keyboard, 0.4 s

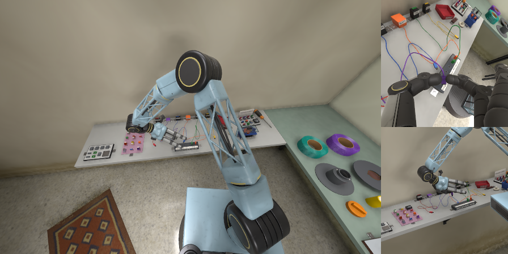R -107 707 509, 71 68 19, 56 -37 -75, 6, tips 0 -18 158, 30 116 164, 0 12 160, -30 114 166. Camera 831, 0 77 64, 100 0 0

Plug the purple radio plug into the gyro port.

> d43 f7 s8 i11 e9 l7 x6
